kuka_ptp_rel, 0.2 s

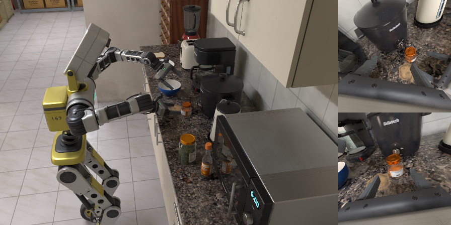R joints 99 -8 -124 90 -159 71 121, 546 115 52, 93 20 -31, 21 -98 1, 82. L joints 94 62 -84 106 -105 51 -5, 570 222 169, 70 -32 -64, -65 -64 -40, 90. Torso joints 402. Camera 252 -1388 1042, 14 82 -55, 99 -17 0

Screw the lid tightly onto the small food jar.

R: PTP_REL {A1 4.91, A2 4.82, A3 1.87, A4 8.86, A5 3.49, A6 -5.01, A7 -4.14}
R: GRIP(86.3)
L: PTP_REL {A1 0.02, A2 0.00, A3 0.02, A4 -0.07, A5 0.09, A6 0.02, A7 -0.09}
